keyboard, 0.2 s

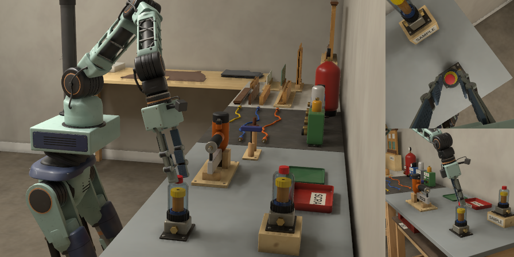R -34 469 1481, 26 95 -16, -52 0 -85, 40. Camera 636, 0 23 97, 100 -1 0

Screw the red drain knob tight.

> s1 i4 q7 j7
